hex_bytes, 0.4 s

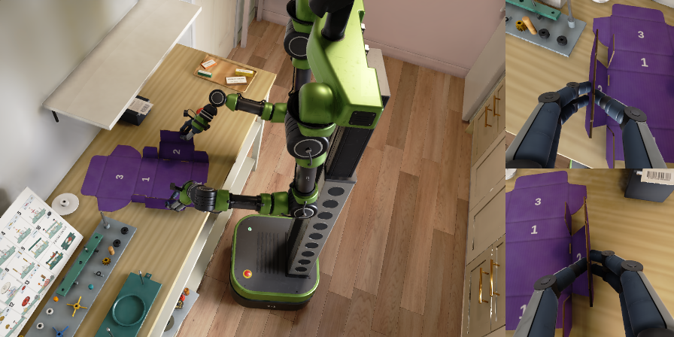R -172 1464 1233, -64 77 1, 4 1 100, 0, tips 0 -7 144, 12 6 146, -12 6 145. L -188 1463 885, -64 77 4, 4 -2 100, 0, tips 0 8 144, 12 -5 145, -12 -6 146. Base. Camera 2434, 7 80 59, 100 -9 0

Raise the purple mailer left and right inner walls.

7ED83180586180584AFFF8008008008008008008008008007F17CA80B7A57F07B0FFF800800800800800800800800800800800800
